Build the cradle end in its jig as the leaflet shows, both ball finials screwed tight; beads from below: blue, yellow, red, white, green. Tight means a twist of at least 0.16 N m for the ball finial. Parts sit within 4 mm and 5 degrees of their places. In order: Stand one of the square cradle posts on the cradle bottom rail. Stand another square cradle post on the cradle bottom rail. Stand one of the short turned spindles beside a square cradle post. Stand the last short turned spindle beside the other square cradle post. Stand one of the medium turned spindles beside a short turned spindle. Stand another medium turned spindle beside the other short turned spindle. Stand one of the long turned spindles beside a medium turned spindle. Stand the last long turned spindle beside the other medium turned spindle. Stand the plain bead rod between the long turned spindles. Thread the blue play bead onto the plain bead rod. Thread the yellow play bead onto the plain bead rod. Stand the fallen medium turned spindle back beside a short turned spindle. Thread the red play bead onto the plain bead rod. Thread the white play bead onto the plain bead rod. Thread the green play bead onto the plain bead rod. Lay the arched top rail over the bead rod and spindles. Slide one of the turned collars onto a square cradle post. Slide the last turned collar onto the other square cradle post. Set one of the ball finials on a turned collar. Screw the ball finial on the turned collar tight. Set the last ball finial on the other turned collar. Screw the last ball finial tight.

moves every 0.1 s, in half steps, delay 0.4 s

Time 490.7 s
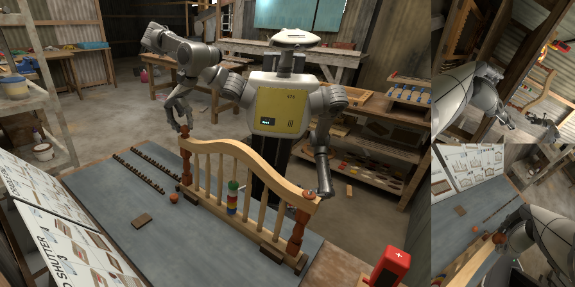C530 R477586428530594483418535546028t515527634i526571636m507571635r489546560e445524504 L604691461439423480538450578104t509510633i525388635m506387635r489387631e660662556

Rt499495500i500506500m500507500r500499503
Rt499496500m500507500r500499506
Rt500499500m500504500r500497507
R503498502500498500500r500499506
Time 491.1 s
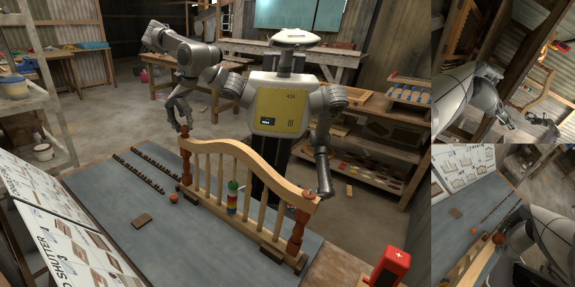C530 R477586428529594482420534549031t514526634i526573635m507573635r489546560e445523503 L604691461439423480538450578104t509510633i525388635m506387635r489387631e660662556

R502498501500486500500m500499500r500499505
R500498500500466500500
R501500498500436500500
R502500497500408500500
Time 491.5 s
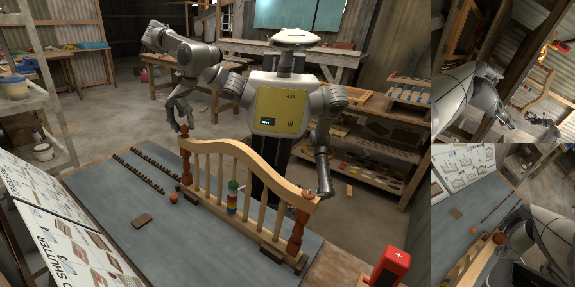C530 R477586428529594483419534548040t514523634i526578635m507579635r489543568e445523503 L604691461439423480538450578104t509510633i525388635m506387635r489387631e660662556

R502498497500396500500e480522528
R502498497498396499500
R505496496498396499500
R505498496500394500500
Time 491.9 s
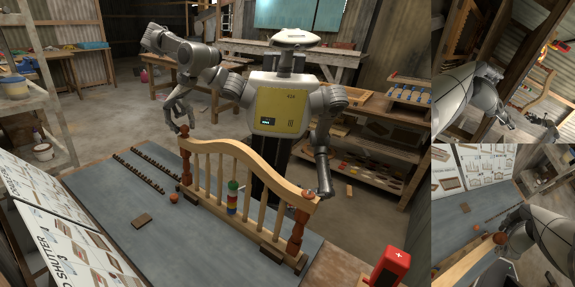C530 R477586428534594498406534507039t514523634i526578635m507578635r489543571e442527506 L604691461439423480538450578104t509510633i525388635m506387635r489387631e660662556

R507498497500394500500e488518523
R507498500498394499500
R509496501498394499500
R509498501498394499500
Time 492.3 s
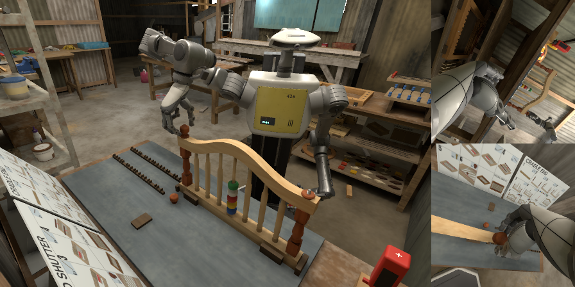C530 R477586428525594524430534438039t514523634i526578635m507578635r489543571e438532511 L604691461439423480538450578104t509510633i525388635m506387635r489387631e660662556

R509498501499394497500e497504501
R508498503501396498500e501498494
R508496505500396500500e501500487
R507498507500394500500e503500480
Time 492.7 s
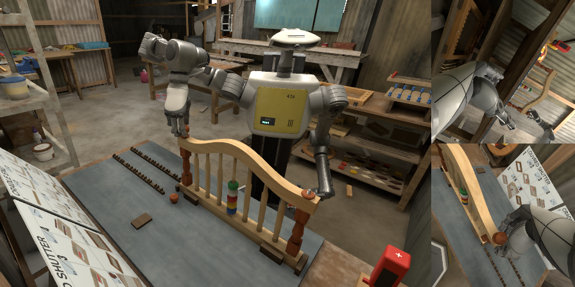C530 R478586428500594534497534406039t514523634i526578635m507578635r489543571e437535513 L604691461439423480538450578104t509510633i525388635m506387635r489387631e660662556

R506498506500394500500e504498474
R505498508501394498500e505498470
R505498508503394499500e507498467
R502498508502394501500e508498465
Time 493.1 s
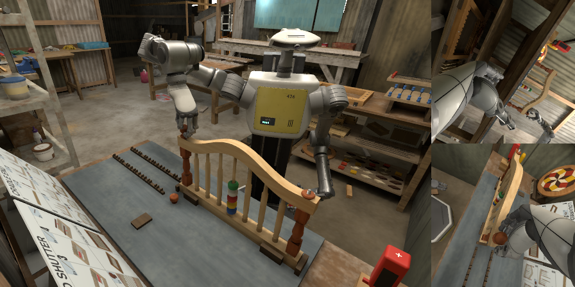C530 R478586428475594524566535433039t514523634i526578635m507578635r489543571e437535511 L604691461439423480538450578104t509510633i525388635m506387635r489387631e660662556

R502498508502394501500
R500498507502394501500t500502500i500498500m500499500
R500500507502394501500t501505500i500495500m500495500e507500469
R499498506502400501500i500495500
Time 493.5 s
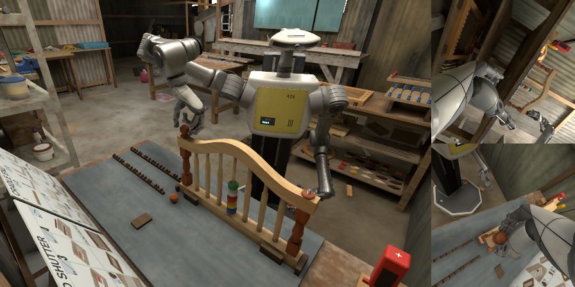C530 R478586429465594499594535501039t514523634i526578635m507578635r489543571e438535504 L604691461439423480538450578104t509510633i525388635m506387635r489387631e660662556

R499496506502424501500t501504500i500495500m500495500
R498498503502454501500t500501500i500494500m500495500
R499498502502478501500i499499500m501500500
Rt500506499i499498499m500499499
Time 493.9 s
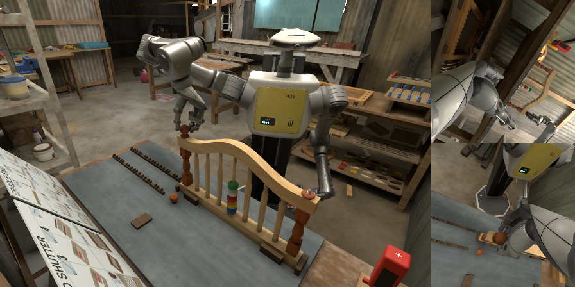C530 R478586429477594474565535568031t515527634i526574636m507574635r489543571e439535498 L604691461439423480538450578104t509510633i525388635m506387635r489387631e660662556

Rt501511498i499497499m500498499r500500497
Rt501512497i499495498m500496498
R503500502499502502500t501511497i499494498r500500497
R503500502499516502500t501511497i499493498m500494498r500500497
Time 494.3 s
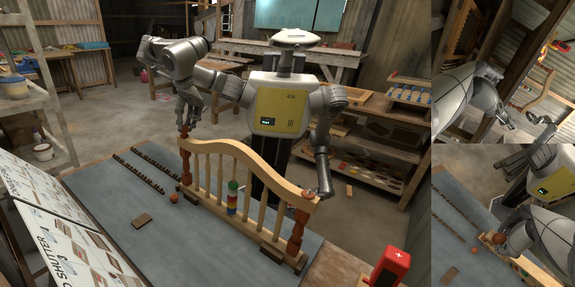C530 R478586429483594471549534581029t515527634i526573636m507573635r489543571e439536497 L604691461439423480538450578104t509510633i525388635m506387635r489387631e660662556

R503498502500534500500t501511498r500500497e500494507
R503498499500564500500t501511498r500500497
R504498498500590500500t501511498r500501497
R505498496498604499500t501511497r500501497e495498527
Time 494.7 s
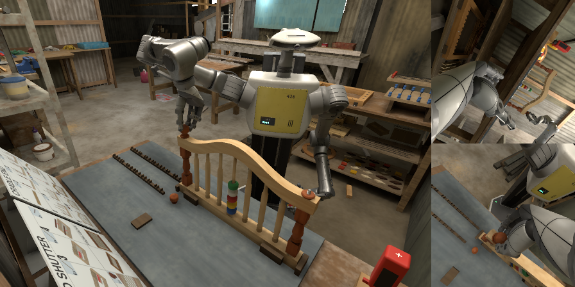C530 R478586429480594471552535578027t515529634i525572635m507572635r489543567e439536497 L604691461439423480538450578104t509510633i525388635m506387635r489387631e660662556

R505500496498606499500t501511497m499495499r500501497
R502500497498606499500t501512497r500501498
R500498496498606499500t500512497e494500536
R499498497498606499500t500512497r500502499
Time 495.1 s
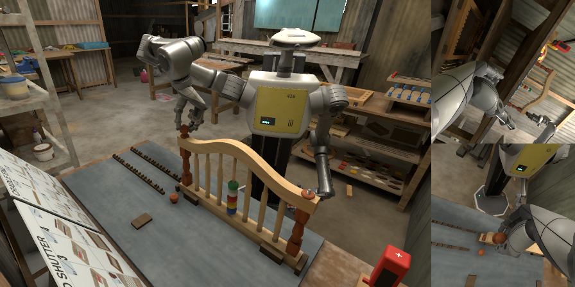C530 R478586429467594488588535533027t515529634i525572635m507572635r489544563e439535501 L604691461439423480538450578104t509510633i525388635m506387635r489387631e660662556

R499498497497606501500t500512497
R498500496497606501500t500512497i500494499
R497500498497606501500t500511497e497498527
R497498501497606501500t500511497
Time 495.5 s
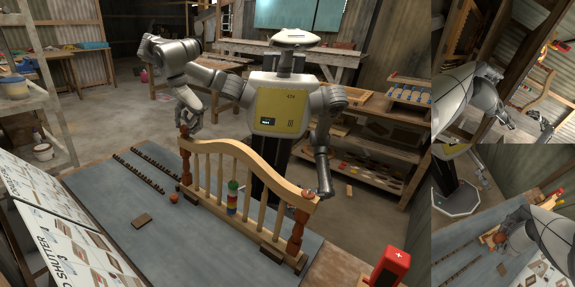C530 R478586428469594515585535460027t515529634i525572635m506572635r489546561e438535508 L604691461439423480538450578104t509510633i525388635m506387635r489387631e660662557

R497500501499606502500t500511498
R496500502500606500500t500511498
R496500502500604500500t500511498
R495500504499606502500t500512497e508484495
